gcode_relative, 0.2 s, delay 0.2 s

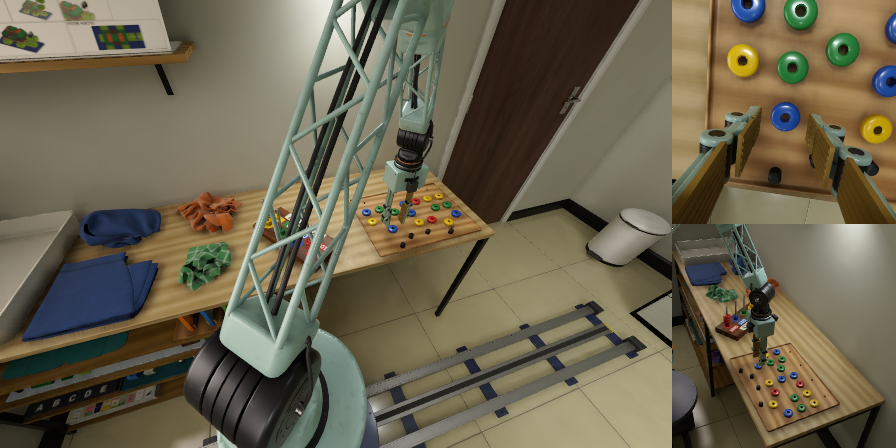R -483 -474 70, 1 0 -100, -100 0 -1, 54. Base. Head -108 44. Camera -45 132 727, -22 -69 -69, -95 31 0

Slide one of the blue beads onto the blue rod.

G4 P0
